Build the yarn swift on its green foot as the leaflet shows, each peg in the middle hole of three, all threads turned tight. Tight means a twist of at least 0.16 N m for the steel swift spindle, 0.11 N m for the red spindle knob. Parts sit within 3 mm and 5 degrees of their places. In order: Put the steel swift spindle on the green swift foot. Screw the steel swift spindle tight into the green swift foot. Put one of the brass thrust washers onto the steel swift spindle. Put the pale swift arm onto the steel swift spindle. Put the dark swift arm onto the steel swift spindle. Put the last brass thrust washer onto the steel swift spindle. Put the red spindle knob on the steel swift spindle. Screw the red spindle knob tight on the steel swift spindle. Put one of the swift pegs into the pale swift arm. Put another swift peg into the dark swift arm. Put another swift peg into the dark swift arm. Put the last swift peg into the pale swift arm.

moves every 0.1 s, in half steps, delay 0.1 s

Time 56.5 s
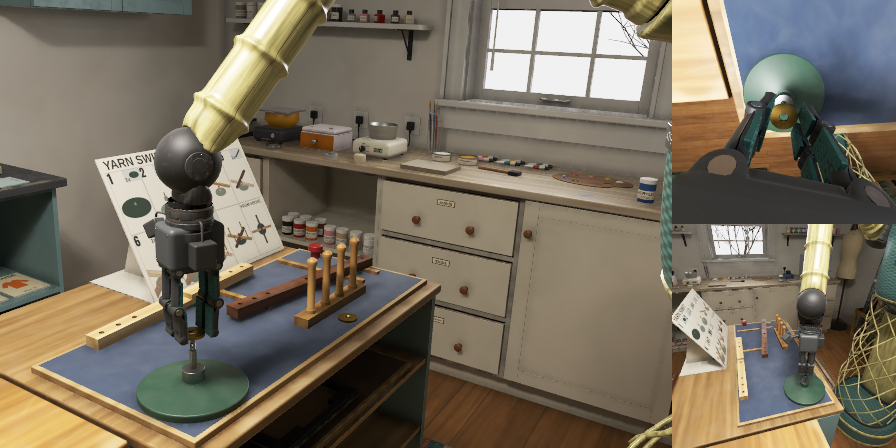C516 R451599460500600499580500560033e523452504

hold
hold
hold
hold
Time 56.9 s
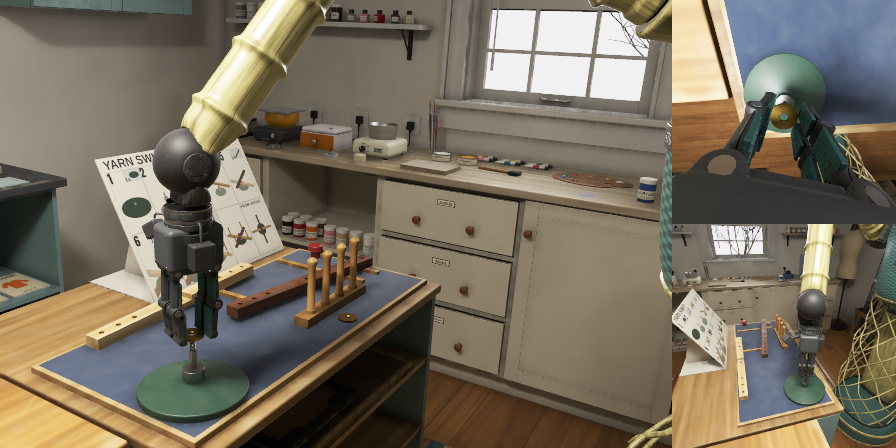C516 R451599460500600499580500560033e523452504

R502502502
hold
hold
hold
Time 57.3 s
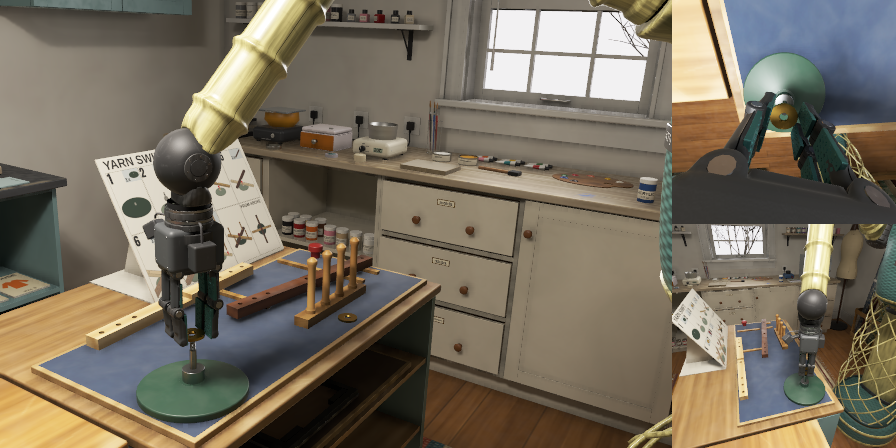C516 R451599460500600499580500560033e523452504

R502504502
R502508502
R502510502
R500512502
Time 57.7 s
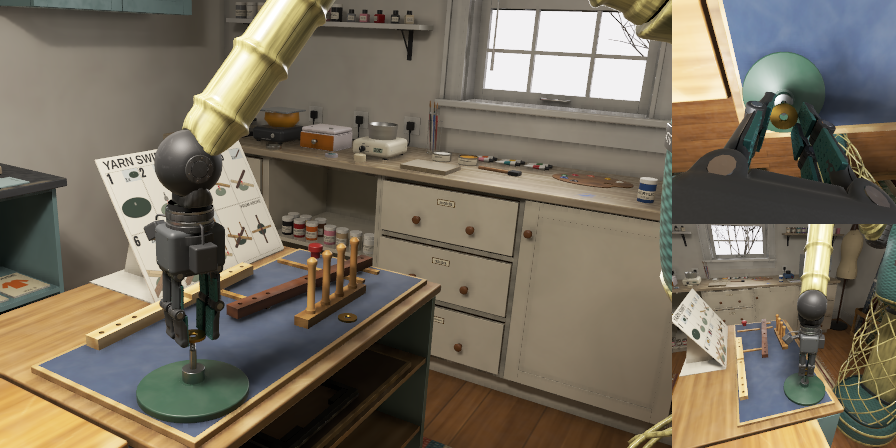C516 R451600460500600499580500560033e523452504

R500512504
R500512504e491520477
R500512502e493516476
R502512502
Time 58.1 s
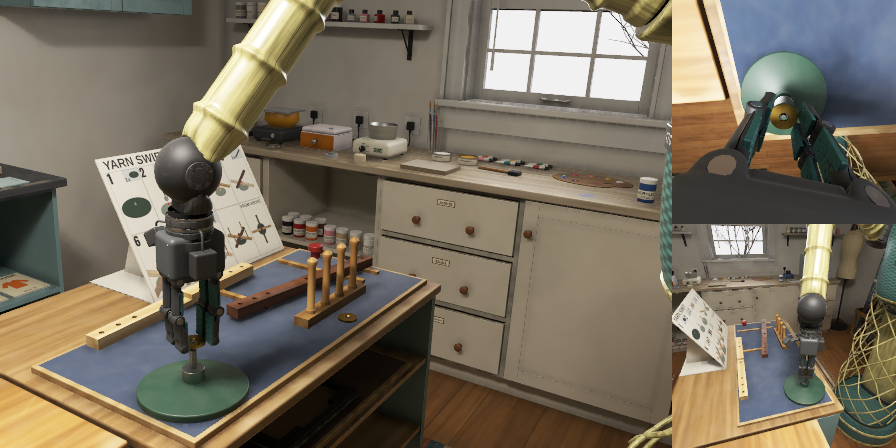C516 R451602460501600499580500560033e522454504

R500510502
R500512502
R500512504
R500512504
